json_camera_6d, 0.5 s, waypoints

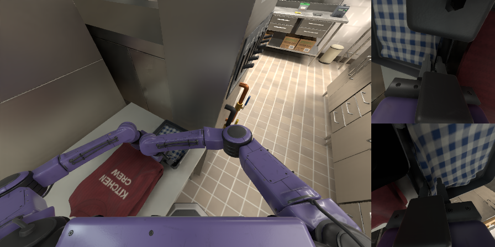R -92 181 690, 27 46 85, 52 -81 27, 21. L -200 134 727, 30 46 83, -52 81 -26, 16. Base. Head 0 52. Camera 685, 0 -62 -79
{"right": {"position": [-0.092, 0.181, 0.690], "rotation": [-0.806, -0.371, 0.461, 0.524, -0.809, 0.266], "gripper": 0.021}, "left": {"position": [-0.200, 0.134, 0.727], "rotation": [0.798, 0.357, -0.486, -0.522, 0.812, -0.261], "gripper": 0.016}, "base": [0.000, 0.000, 0.000], "head": [0.000, 0.906]}

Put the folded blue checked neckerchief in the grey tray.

{"right": {"position": [-0.090, 0.177, 0.691], "rotation": [-0.807, -0.372, 0.459, 0.524, -0.809, 0.266], "gripper": 0.021}, "left": {"position": [-0.196, 0.130, 0.728], "rotation": [0.798, 0.359, -0.483, -0.523, 0.812, -0.260], "gripper": 0.016}, "base": [0.000, 0.000, 0.001], "head": [0.001, 0.906]}
